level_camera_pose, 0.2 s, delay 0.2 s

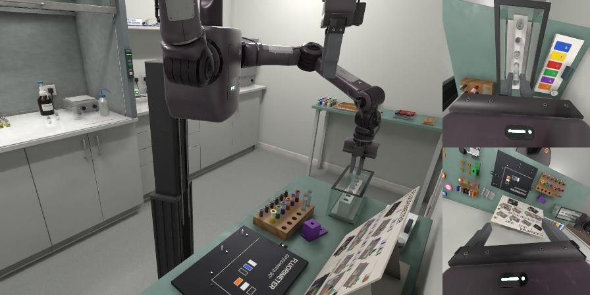R 212 53 552, 0 100 0, 29 0 96, 110. L 524 467 920, 0 100 1, 79 0 -61, 14. Base. Camera 639, 1 38 92, 100 -2 0
R553513388500600500529500596110 L631617480500600501579500439014 B500500500

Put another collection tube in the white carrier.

L631625480500600501579500439011
